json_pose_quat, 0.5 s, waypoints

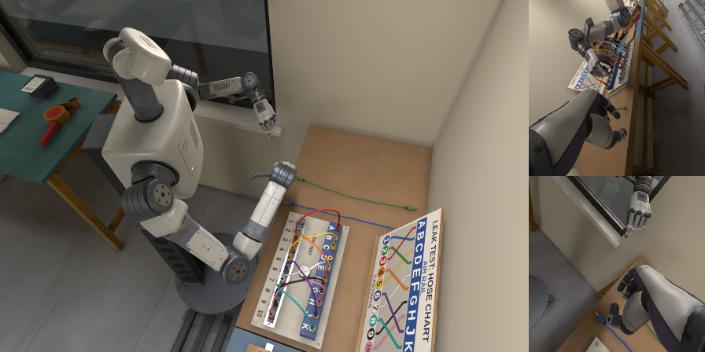R 383 70 116, -3 0 -100, 0 100 0, 13, tips 17 27 106, 17 67 108, 7 43 74, -10 40 66, -21 39 60. L 337 325 118, 34 -19 -92, -19 95 -26, 11, tips 15 -28 124, 15 -65 126, 7 -44 74, -10 -40 66, -21 -39 59. Base. Camera 444 -676 1203, -9 58 -81, 100 4 -8
{"right": {"position": [0.383, 0.070, 0.116], "rotation": [0.015, 0.001, -1.000, 0.000], "gripper": 0.013, "thumb": [0.017, 0.027, 0.106], "index": [0.017, 0.067, 0.108], "middle": [0.007, 0.043, 0.074], "ring": [-0.010, 0.040, 0.066], "little": [-0.021, 0.039, 0.060]}, "left": {"position": [0.337, 0.325, 0.118], "rotation": [0.160, -0.115, 0.973, -0.116], "gripper": 0.011, "thumb": [0.015, -0.028, 0.124], "index": [0.015, -0.065, 0.126], "middle": [0.007, -0.044, 0.074], "ring": [-0.010, -0.040, 0.066], "little": [-0.021, -0.039, 0.059]}, "base": [0.000, 0.000, 0.000]}

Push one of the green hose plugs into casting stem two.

{"right": {"position": [0.489, 0.160, 0.053], "rotation": [0.150, -0.225, -0.962, -0.034], "thumb": [0.017, 0.027, 0.107], "index": [0.017, 0.067, 0.107]}, "left": {"thumb": [0.015, -0.029, 0.124], "index": [0.015, -0.065, 0.125], "little": [-0.021, -0.039, 0.060]}}
